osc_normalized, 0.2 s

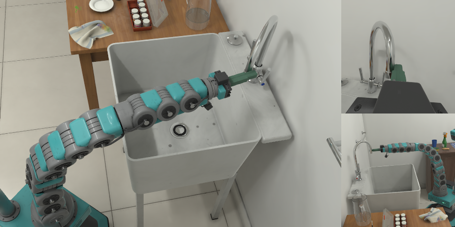R 622 -454 1087, 82 -57 4, -57 -82 0, 0. Camera -189 -594 1932, 52 26 -82, 54 -84 7

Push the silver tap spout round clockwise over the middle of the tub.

[0.023, 0.167, 0.004, 0.007, 0.010, 0.032, 0.99]
